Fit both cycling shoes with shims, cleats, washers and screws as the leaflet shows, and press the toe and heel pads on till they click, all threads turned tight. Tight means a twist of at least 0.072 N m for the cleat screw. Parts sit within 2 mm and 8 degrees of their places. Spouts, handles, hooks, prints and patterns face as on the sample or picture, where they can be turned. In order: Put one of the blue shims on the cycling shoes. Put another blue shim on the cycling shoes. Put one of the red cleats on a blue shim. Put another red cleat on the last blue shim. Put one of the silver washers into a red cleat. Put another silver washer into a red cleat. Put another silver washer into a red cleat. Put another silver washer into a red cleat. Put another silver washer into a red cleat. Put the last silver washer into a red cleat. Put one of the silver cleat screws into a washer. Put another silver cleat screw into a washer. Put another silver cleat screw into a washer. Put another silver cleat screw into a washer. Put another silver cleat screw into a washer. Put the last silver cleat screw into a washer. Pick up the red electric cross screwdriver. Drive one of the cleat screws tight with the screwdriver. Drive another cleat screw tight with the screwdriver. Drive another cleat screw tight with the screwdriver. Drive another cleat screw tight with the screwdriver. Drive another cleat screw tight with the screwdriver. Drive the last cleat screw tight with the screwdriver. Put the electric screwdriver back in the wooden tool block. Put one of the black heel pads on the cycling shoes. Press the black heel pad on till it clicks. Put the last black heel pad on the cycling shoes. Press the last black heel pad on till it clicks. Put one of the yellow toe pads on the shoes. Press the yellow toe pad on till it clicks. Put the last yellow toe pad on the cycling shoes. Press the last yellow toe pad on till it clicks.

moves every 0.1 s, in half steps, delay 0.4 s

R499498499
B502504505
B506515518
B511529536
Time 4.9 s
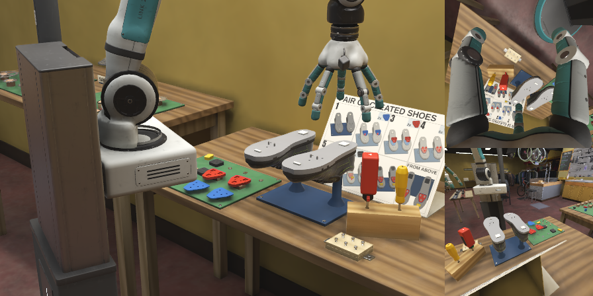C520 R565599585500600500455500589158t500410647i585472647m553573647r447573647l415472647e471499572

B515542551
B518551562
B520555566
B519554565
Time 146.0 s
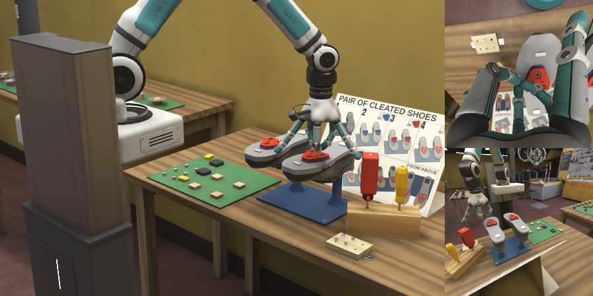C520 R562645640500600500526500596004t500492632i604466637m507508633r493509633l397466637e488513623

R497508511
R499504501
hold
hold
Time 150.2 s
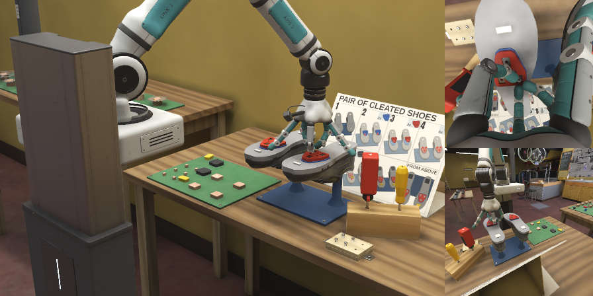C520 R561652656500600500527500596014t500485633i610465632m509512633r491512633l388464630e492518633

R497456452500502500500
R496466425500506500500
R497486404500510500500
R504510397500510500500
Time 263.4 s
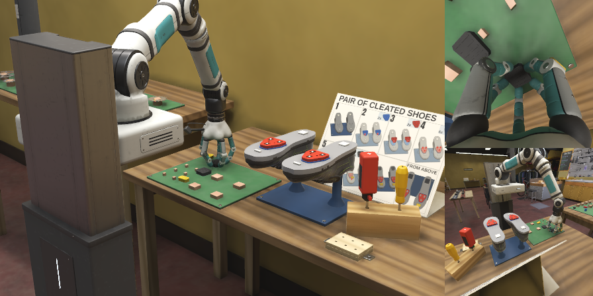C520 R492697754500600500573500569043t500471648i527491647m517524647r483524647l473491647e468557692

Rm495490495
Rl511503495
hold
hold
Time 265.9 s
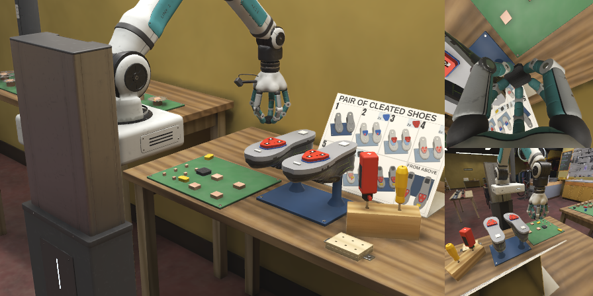C520 R538645716500600500571500570039t500471647i526491646m516522646r484522646l474491646e482521656

R582492429499498499500
R582496429
R583498430
R582502432
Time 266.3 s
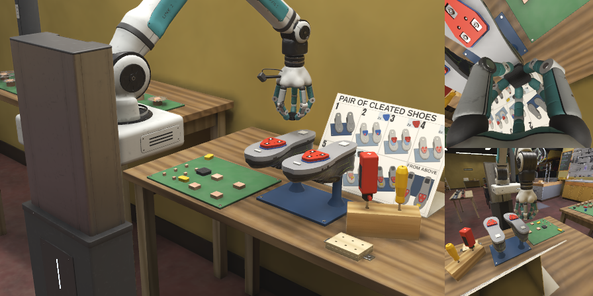C520 R554640704500600500571500570039t500471647i526491646m516522646r484522646l474491646e486521651

R578506436
R559508449
R541508465
R521506479
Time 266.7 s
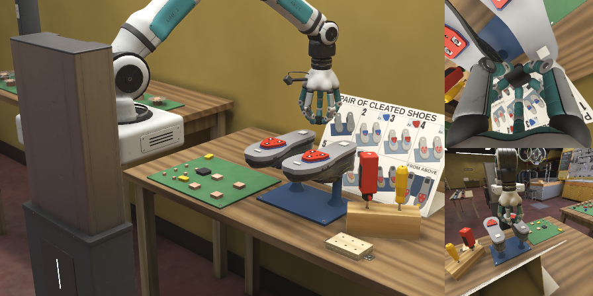C520 R574639687500600500570500571039t500471647i526491646m516522646r484522646l474491646e497527644

R507506490t500511495r502490496l512502495
hold
R500500500
hold
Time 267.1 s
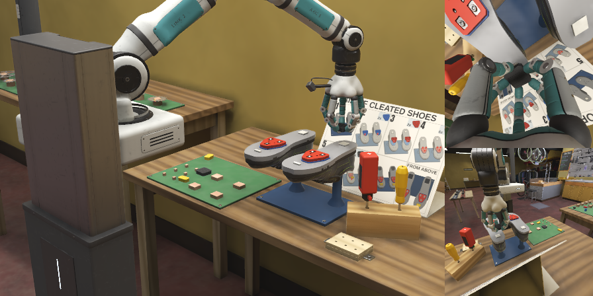C520 R585641678500600500570500571039t500471647i526491646m516522646r484522646l474491646e502531642

R499498499
hold
hold
R497498500t500512495i488502495m498490496
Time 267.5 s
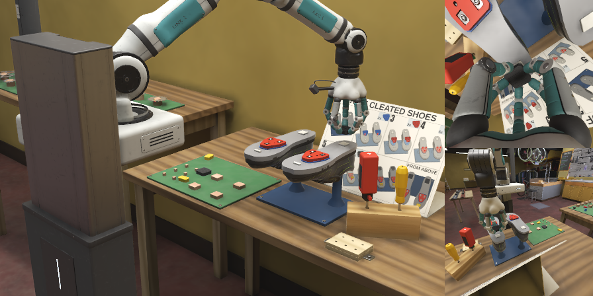C520 R586642677500600500570500571040t500471647i526491646m516522646r484522646l475491646e503532641

hold
R496498499
hold
hold
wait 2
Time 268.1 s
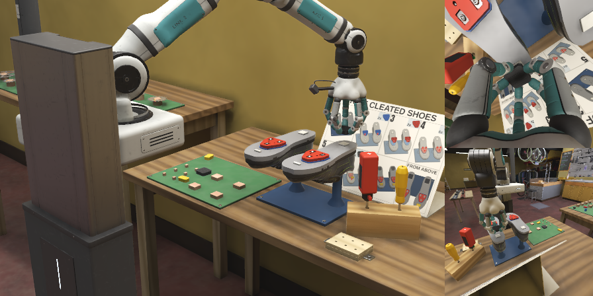C520 R586642677500600500570500571040t500471647i526491646m516522646r484522646l475491646e503532641

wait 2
R500506500i488501495m498491497r502491497
R501514501
R503528503
R501536501
R500536500
R499526499
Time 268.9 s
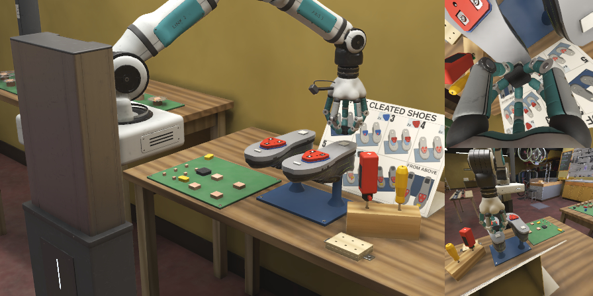C520 R586643677500600500570500571040t500471647i526491646m516522646r484522646l475491646e503532642

R499516499
R497510497
R499504499
R499502499
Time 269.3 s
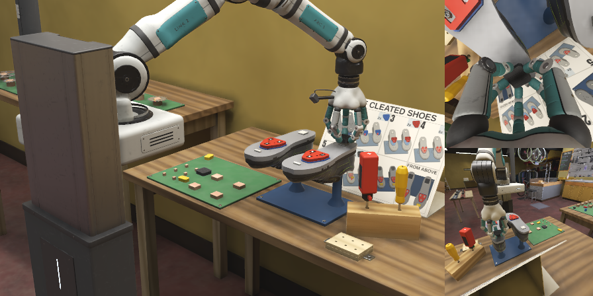C520 R587650678500600499570500571040t500471647i526491646m517522646r484522646l474491646e506537643

hold
hold
R499498499
hold
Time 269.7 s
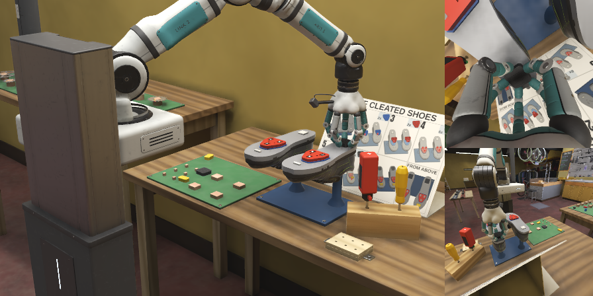C520 R587652678500600500570500571040t500471647i526491646m517522646r484522646l475491646e506537643

hold
hold
R499498499
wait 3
Rt500509497i492501497m498493498r501494498l508501497
Rt500503499i498500499m499498499r500498499l502500499
Rt500499500i501500500m500501500r500501500l499500500
hold
Rt500499500m501501500r499501500
Ri501499500l499500500
Rt500497500i503499500m503502500r497502500l497499500
Rt500494499i507498500m504505500r496505500l493498500
Rl494498500
Rt500498500i504499500
R499496499
